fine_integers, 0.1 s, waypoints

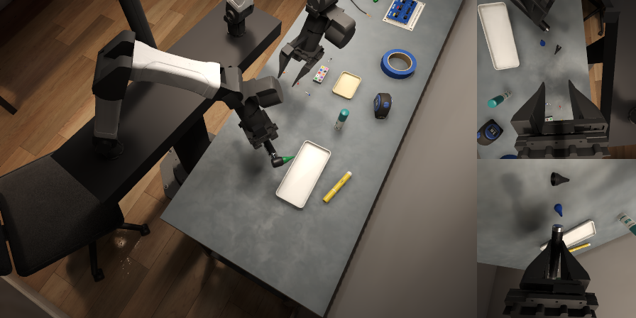R 406 -5 903, 46 4 -89, 43 86 26, 19. L 373 148 981, -8 -35 -93, -99 -7 11, 45. Camera 659 -382 1743, -29 30 -91, 78 62 -4
40607,-514,90322,6908,25929,2260,1891,37311,14815,98147,20739,-18959,2626,4479

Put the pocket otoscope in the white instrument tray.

44759,-700,90121,9781,25533,2930,885,36933,17207,98999,20737,-18961,2626,4478
